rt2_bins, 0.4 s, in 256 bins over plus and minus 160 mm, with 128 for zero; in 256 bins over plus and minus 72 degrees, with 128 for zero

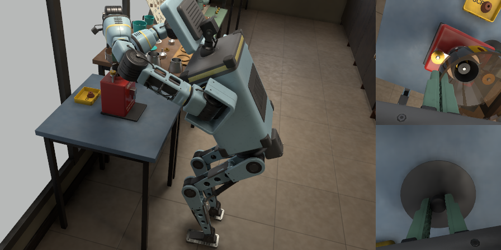R 608 -177 789, 0 1 -100, -100 0 0, 22. L 556 55 1086, 0 0 -100, 19 -98 0, 1. Base. Camera -56 1448 1837, 13 -79 -59, -97 -23 9

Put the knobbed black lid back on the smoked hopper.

0 128 127 179 128 128 128 255 128 128 141 128 128 128 190 128 128 128
